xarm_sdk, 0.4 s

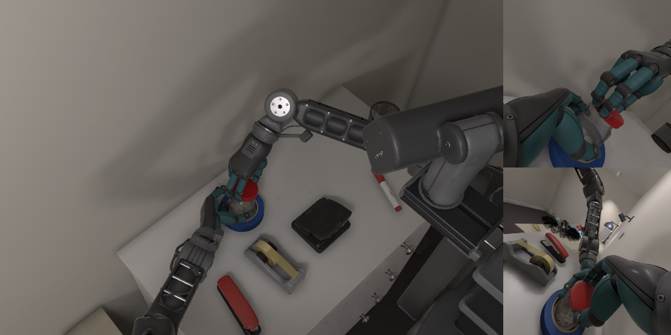R 565 -64 111, -2 19 -98, -12 97 19, 53, tips 15 11 125, 24 80 125, 5 80 125, -10 44 56. L 567 -51 50, -16 -89 -42, -99 17 0, 57, tips 15 -9 124, 24 -82 125, 7 -82 125, -10 -43 56. Camera 79 364 1240, 39 -36 -85, -67 -74 1
right.set_servo_cartesian([564.6, -63.9, 110.6, 168.9, 0.3, -173.0])
right.set_gripper_position(470)
right.move_thumb(15.3, 11.4, 124.5)
right.move_index(24.3, 79.5, 125.4)
right.move_middle(5.5, 79.6, 125.0)
right.move_ring(-10.2, 43.5, 56.0)
left.set_servo_cartesian([566.9, -50.9, 49.8, 179.5, -65.1, -99.5])
left.set_gripper_position(507)
left.move_thumb(14.8, -9.4, 124.4)
left.move_index(23.8, -81.5, 125.3)
left.move_middle(6.6, -81.7, 125.1)
left.move_ring(-10.0, -42.7, 55.8)

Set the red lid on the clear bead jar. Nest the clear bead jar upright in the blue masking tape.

right.set_servo_cartesian([562.8, -51.5, 107.7, 170.5, 0.1, -173.0])
right.set_gripper_position(338)
right.move_thumb(19.4, 56.5, 110.5)
right.move_index(21.4, 55.3, 120.3)
right.move_middle(5.2, 57.4, 118.0)
right.move_ring(-10.2, 43.6, 56.0)
left.set_servo_cartesian([566.3, -50.8, 48.7, 179.2, -65.0, -99.2])
left.set_gripper_position(375)
left.move_thumb(18.1, -54.9, 111.5)
left.move_index(21.6, -58.0, 120.5)
left.move_middle(5.4, -59.0, 118.2)
left.move_ring(-10.0, -42.7, 55.7)
